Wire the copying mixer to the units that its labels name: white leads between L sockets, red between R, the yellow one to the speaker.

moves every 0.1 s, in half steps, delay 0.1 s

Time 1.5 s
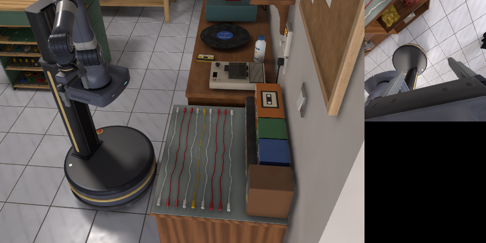C542 R386710519500600500460500409110e378631601

hold
B502497502
B506490506
B512481512
B519472517
B525464522
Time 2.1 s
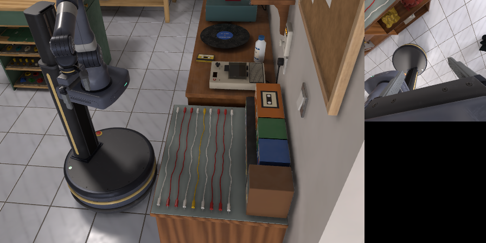C542 R390709514500600500462500408110e379631596

B529457527
B532452530
B536447533
B537446533
B537446534
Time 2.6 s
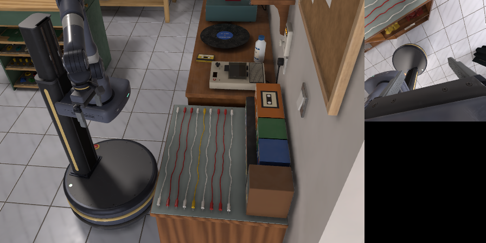C542 R411710484500600500473500404110e390631564

B536447533
B533451531
B530455528
B526462524
B521470519
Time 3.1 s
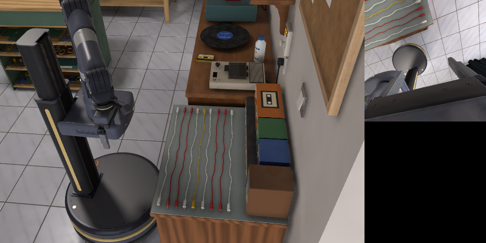C542 R431710462500600500484500401110e401631541

R499498504 B515478514
B508487508
hold
hold
hold
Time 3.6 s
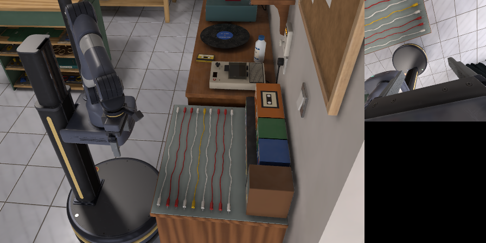C542 R438709455500600500487500401110e407631531

hold
hold
R519510521500494498460
R537522543500488498460
R556532564499482496460
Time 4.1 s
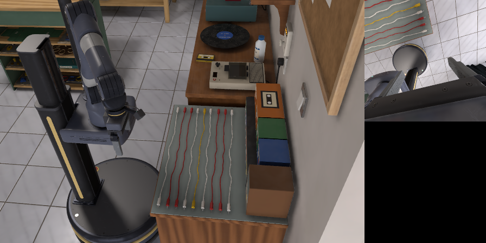C542 R442712459500600500491500400101e407631533

R571538577499476496460
R577542586501472494460
R580546590501470494460
R579546588503468493460
R582546590502466491460
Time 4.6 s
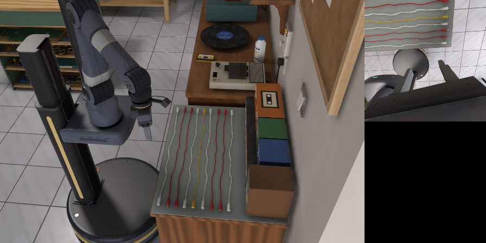C542 R463724482505600501517500402056e409630538

R582546590502466491462
R580544590502464491500
R579546588505464493500
R582546590505462493500
R582546590505462493500
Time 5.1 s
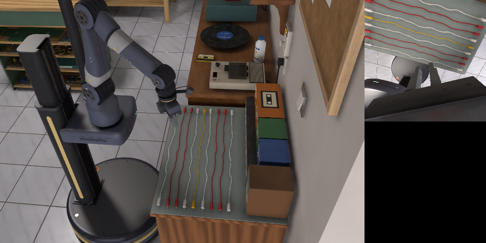C542 R482735503509599505546500411018e415631538

R579546588506462491500
R579546588507462493500
R581544588507462493500
R584546589507462493500
R582546590507462494500
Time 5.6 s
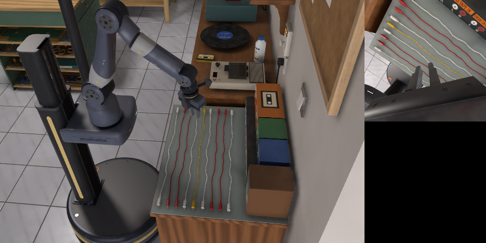C542 R506749530512598515577500436018e436638539

R579546588507464494500
R579546588507464494500
R579544588507466494500
R581544588507468496500
R579546588507468496500
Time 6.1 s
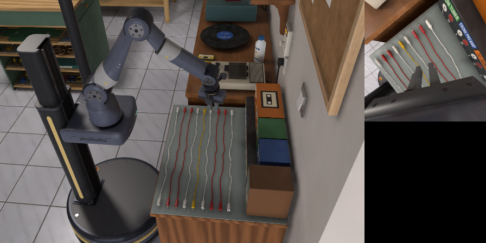C542 R525760551509597523592500461018e453647543

R579546588507470496500
R574550585505472497500
R569554578505474497500
R548554557505482497500
R530548535504490499500
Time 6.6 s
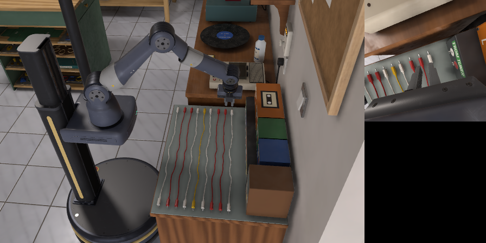C542 R546775575503595530599500487018e475670554

R513528514
hold
hold
hold
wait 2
R498496498
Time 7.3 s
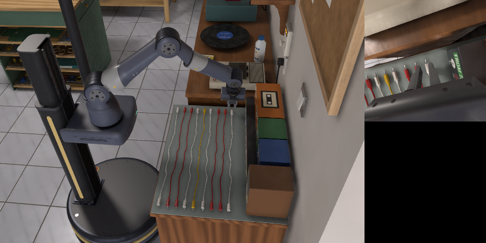C542 R548779577503595531599500488018e477673554

hold
hold
hold
R500528492
R501556485
R500548488
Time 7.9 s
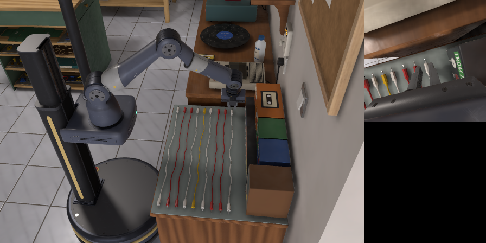C542 R548783576503595530599501488018e478675554

R497520495500500500482
hold
hold
R498500500
R500496498500502500500
R499480494500510500500
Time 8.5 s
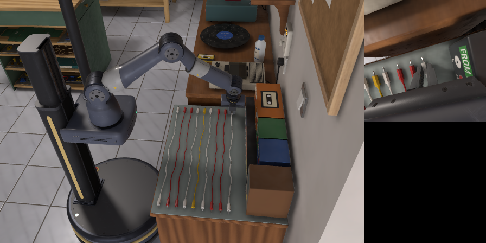C542 R548788575503595531599501488012e480679554

R498458490500524500500
R497446484500546500500
R495448476500566500500
R496454468500576500500
R495462464498578500500
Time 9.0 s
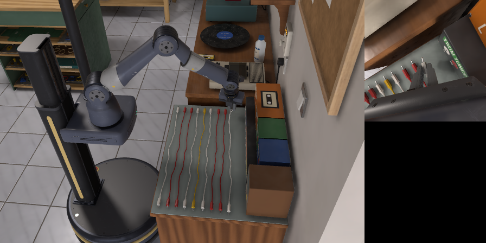C542 R547778572512595528590501457012e475669552

R494474458498578500500
R493484455500578500500
R494492450500578500500
R494500448498578500500
R497510447498578500500
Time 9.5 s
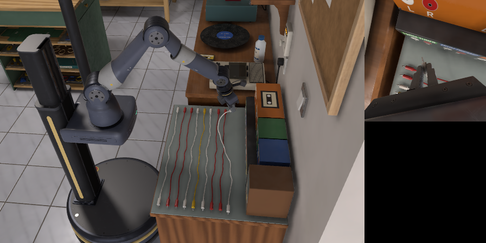C542 R546772559528595510532500405012e467659551

R504520450500574500500
R516534468500548500500
R523542485500520500500
R516528497
R504508499500502498500
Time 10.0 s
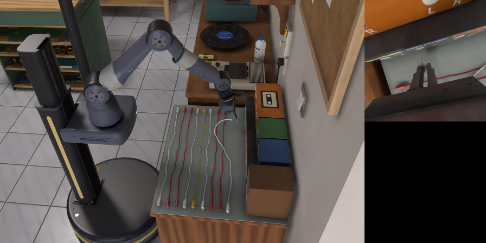C542 R549780550529596496489499401012e471664551

hold
hold
R510494500500500502500
R518490500
R520492498502500502500
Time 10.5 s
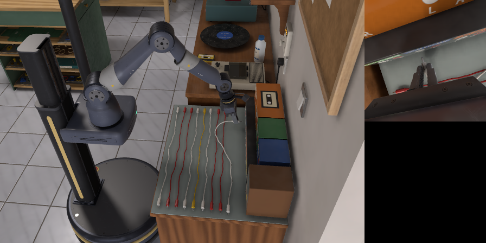C542 R551780551529596496488499401012e473666551

R516496497
R509498496
R504498499500500498500
R502496500
hold
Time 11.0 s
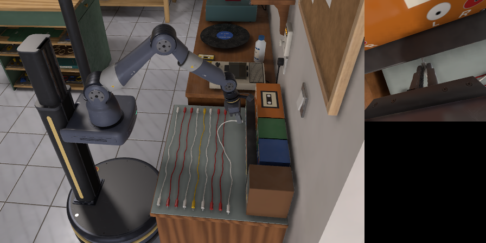C542 R554780550528596496488500401012e474668551

hold
R506494499
R512494500499500496500
R516494499
R516494499
R516492499499498494500
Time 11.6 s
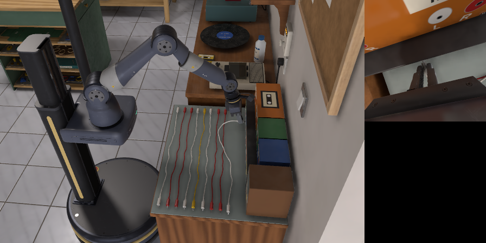C542 R556780550528596496487499401012e475669551

R518492498
R522492498
R522492498500500492500
hold
R516492499501500494500
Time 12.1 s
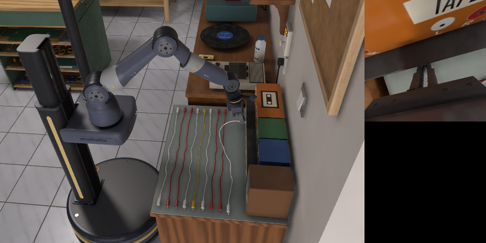C542 R557780550529596495488499401012e476670551

R506492501501500496500
R496492501502500498500
hold
R496492501
R496492501
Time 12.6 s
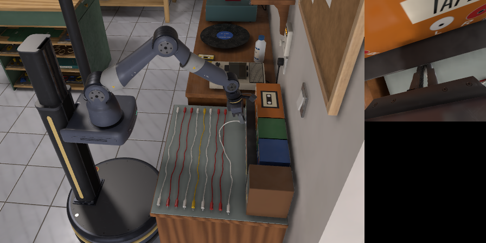C542 R557780550529596496488500401012e475670551

hold
R498498498500500500500
hold
hold
hold
R496498501500500500510
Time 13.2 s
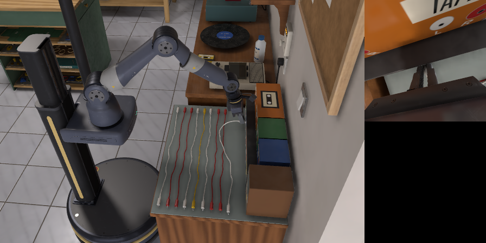C542 R557780550529596496488500401012e475670551

R496498501500500500506
hold
hold
R498496498
R490476500
R476452501500502500500
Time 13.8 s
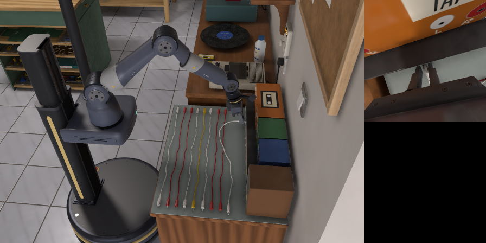C542 R557780550529596496488500401018e474668551

R449454480500514500500
R422472447500526500500
R414486418500536500500
R419494404500542500500
R424498397500546500500
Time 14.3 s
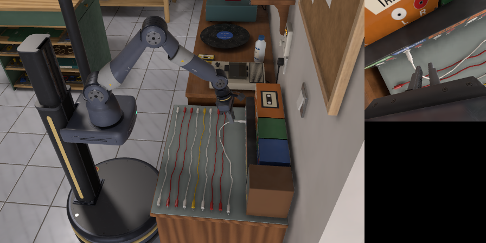C542 R542772540528596491471500404018e465657547

R423500393498548500500
R431498390498548500500
R438498384498550500500
R451498381498552500500
R463498379498552500500
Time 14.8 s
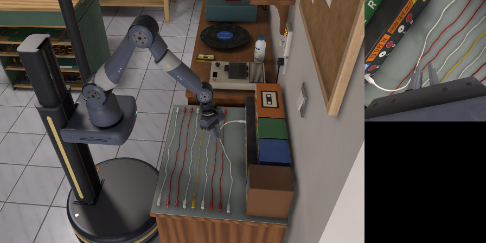C542 R523771511522595479432499427018e457651536

R478500374500552500500
R492500371500552500500
R507500374498550500500
R520498378498548500500
R531500379498546498500
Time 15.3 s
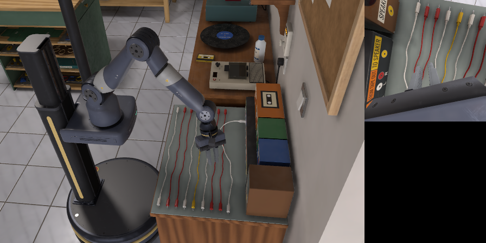C542 R518772477509595472406499467018e459657521

R534500379498544498500
R533506383498540500500
R533512389498536500500
R525524411498526500500
R515532442498516498500
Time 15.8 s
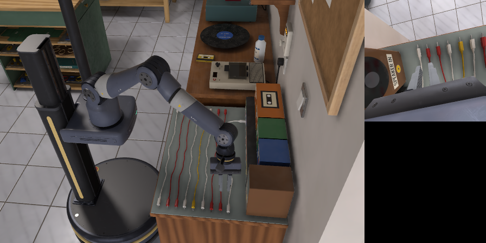C542 R527773445497595469400499507018e467677505

R507524472
hold
hold
R500496502500500500500
hold
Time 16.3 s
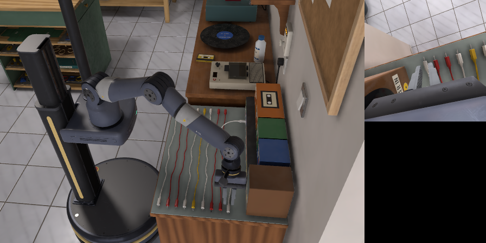C542 R529778437495595469401499514018e469687500

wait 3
R498498502
hold
R500498502
hold
hold
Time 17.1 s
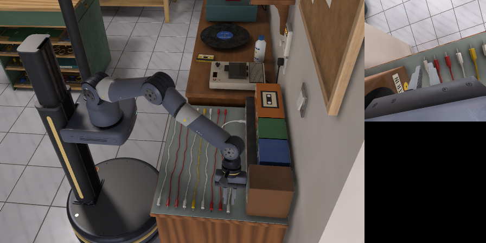C542 R530778437495595469401499514018e470688500

hold
R498532500
R498560498
R498552498
R498524498500500500482
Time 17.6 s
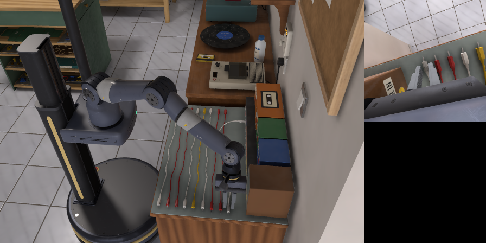C542 R530787437494595469401499514018e471693499

R498506500
hold
hold
R498494502500498500500
R500470510500490500500
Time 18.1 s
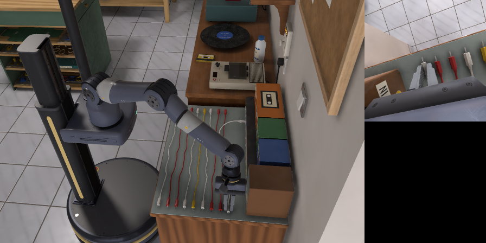C542 R529788437494595469401499514012e471694499

R500444520500478498500
R496426540502456500500
R494422558502434500500
R492432573500424500500
R490448580500424500500
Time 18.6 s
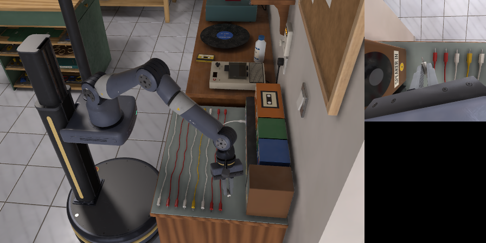C542 R529772447507595470403499475012e466676504

R491460584500422500500
R491466584502422502500
R489470586502422502500
R494470589502422500500
R516470589500422500500
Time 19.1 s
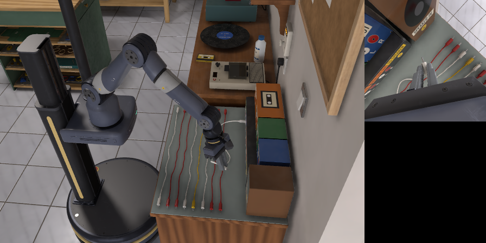C542 R527762470525595483445499417012e455657515

R545472581500426500500
R581484547500450500500
R606496511502476500500
R597510495
R566516493500498500500
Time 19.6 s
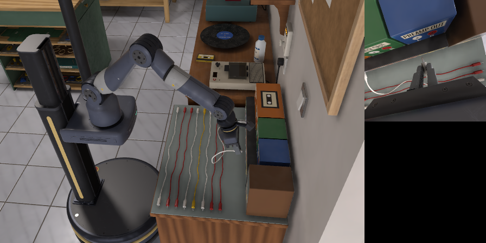C542 R548759482529596497488500401012e463663518

R534510495
hold
hold
hold
hold
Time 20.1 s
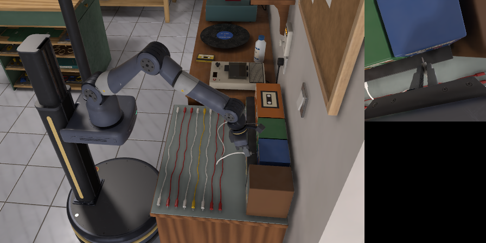C542 R552760482530595496488500401012e466667517

hold
hold
R498500498
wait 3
R506494499500498500500
R512494500
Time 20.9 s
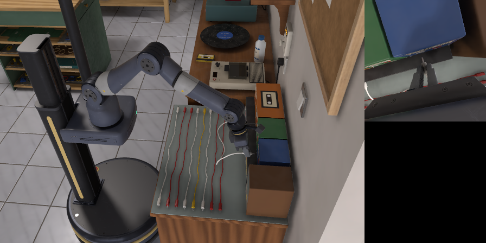C542 R552761481530595496488500401012e467667517

R516496499
R516496497
R514498497500500498500
R516496499
R518496498499500496500
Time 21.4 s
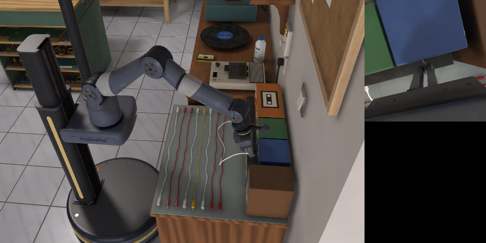C542 R556760481529596497488500401012e469671516

R520496498
R522496498499500494500
R522496498
hold
R514496499
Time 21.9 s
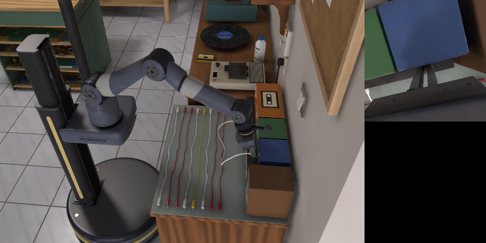C542 R558760480529596497488500401012e471673516

R506496501499500496500
R496496503500500498500
R495496503500498500500
hold
R496496503500500500500
hold
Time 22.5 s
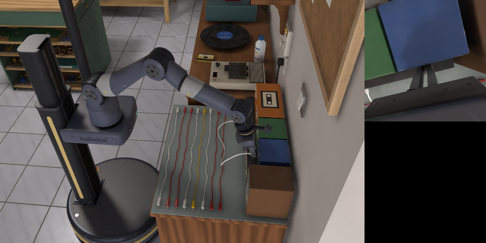C542 R558760480529596496489500401012e470672516

hold
R498498500
hold
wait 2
R496498501500500500510
R496498501500500500506
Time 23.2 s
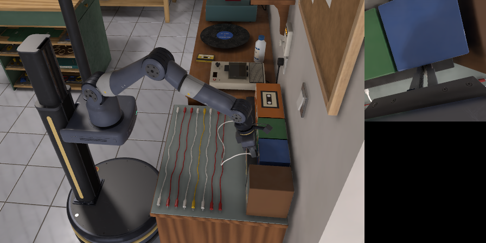C542 R558760480529596496489500401012e470673516

R498496500
R486478503
R469456506
R439458521500496500500
R413482544500490500500
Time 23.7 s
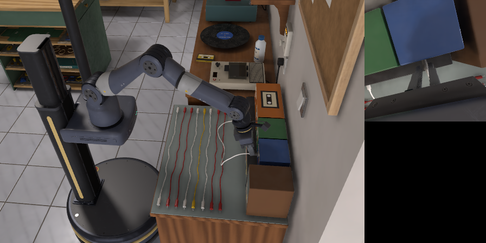C542 R554755482530595496489500401018e464664518

R424506579500474500500
R456518613500456500500
R484526630500444500500
R493526636500434500500
R497528635502430502500
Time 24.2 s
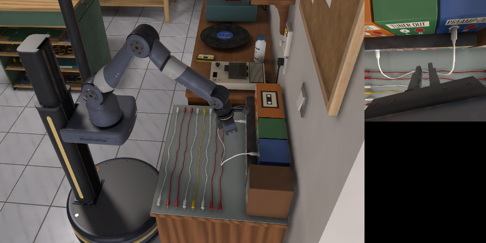C542 R541757504530595505519499402018e458654527

R497526633502428502500
R496526631502428500500
R495526634502426500500
R495526634502428500500
R498526631502432500500
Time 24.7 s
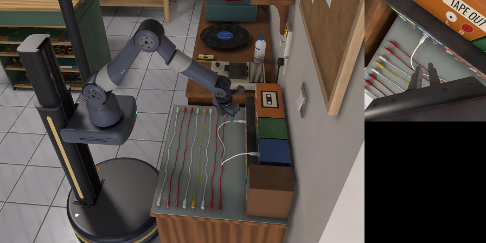C542 R540765544518595524580500440018e465657541

R497532627502438500500
R496538619502444500500
R497542595502460500500
R498542560500478500500
R497528527500490498500
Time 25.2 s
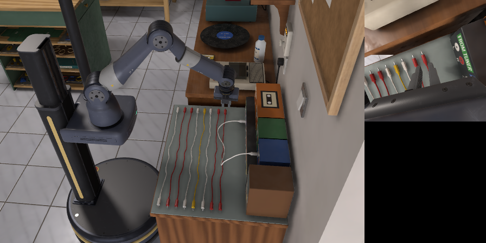C542 R540774573504595530599501483018e472665552

R498510509
R498500500502500500500
hold
R499500496
R498522498
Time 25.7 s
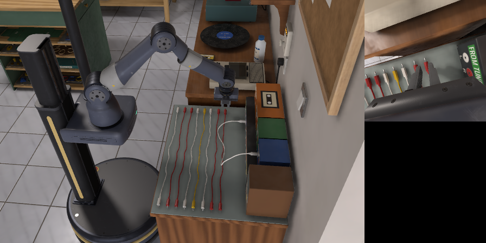C542 R540779577503595531599501488018e474668554

R496550499
R498550500500498500500
R498526498500498500482
R498508498
hold
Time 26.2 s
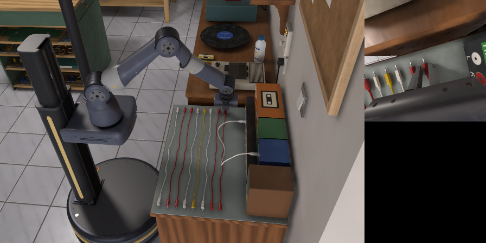C542 R540788577503595531599501489013e477673555

hold
R498500498500502500500
R497484496500510500500
R496464493500520500500
R498450488500540500500
